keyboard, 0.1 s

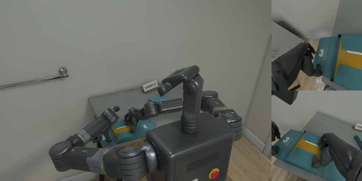R -19 1046 1220, -35 92 -16, -41 0 91, 33, tips 14 14 111, 15 81 113, 6 43 74, -10 40 66, -21 39 59. L -149 1071 1134, 22 98 0, 89 -20 -40, 28, tips 16 -18 107, 16 -78 108, 6 -44 75, -10 -40 66, -21 -39 59. Base. Camera 1073, 1 55 84, 100 -3 0

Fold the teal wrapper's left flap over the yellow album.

R> x1 L> r1 x1
